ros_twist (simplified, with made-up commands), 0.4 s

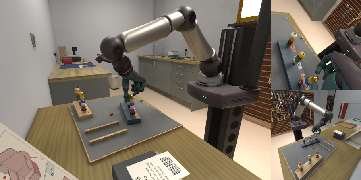R 554 106 119, 0 0 -100, -81 -59 0, 11, tips 16 28 108, 18 64 109, 6 44 64, -10 42 57, -23 42 51. Base. Camera 704 667 334, -27 -92 -30, -96 29 -2

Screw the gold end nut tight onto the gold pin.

twist: {linear: {x: 0.002, y: -0.005, z: 0.001}, angular: {x: 0.01, y: 0.01, z: 2.01}}
gripper: {position: 0.012}
thumb: {thumb_x: 0.004, thumb_y: 0.009, thumb_z: -0.004}
index: {index_x: 0.000, index_y: -0.005, index_z: 0.000}
middle: {middle_x: 0.000, middle_y: 0.000, middle_z: 0.016}
ring: {ring_x: 0.000, ring_y: -0.006, ring_z: 0.016}
little: {little_x: 0.002, little_y: -0.004, little_z: 0.011}
cmd_vel: {linear: {x: 0.000, y: 0.000}, angular: {z: 0.000}}
